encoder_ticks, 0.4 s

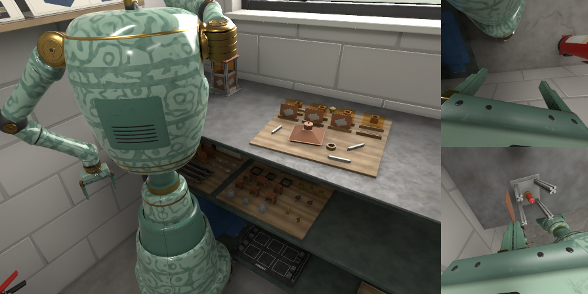R joints 100 -1 -90 41 145 -119 -60, 558 -11 1134, -15 11 -98, -60 -80 0, 1. L joints -10 51 -54 96 33 -55 103, 131 324 646, 1 1 -100, -56 83 0, 110. Torso joints 403. Base. Camera -871 -263 1497, 84 4 -54, 1 -100 -6
3188,2033,1022,2510,3697,697,1371,1,1935,2634,1430,3145,2426,1426,3222,110,403,0,0,2048

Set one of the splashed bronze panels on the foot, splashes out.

3191,2085,1020,2639,3691,727,1429,0,1935,2634,1430,3145,2426,1427,3222,110,403,0,0,2048
